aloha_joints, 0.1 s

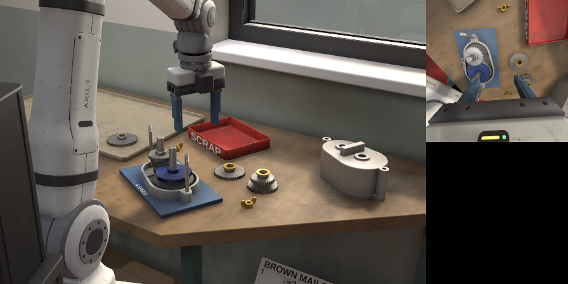R joints 15 9 111 0 60 -55, 485 -113 146, 0 -1 -100, 65 -76 1, 76. Torso joints 342. Camera -571 -336 573, 90 16 -40, 18 -98 0
[0.257, 0.155, 1.939, -0.009, 1.041, -0.955, 0.69, 0.342]

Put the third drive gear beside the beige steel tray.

[0.155, 0.125, 1.971, -0.003, 1.042, -0.857, 0.69, 0.342]
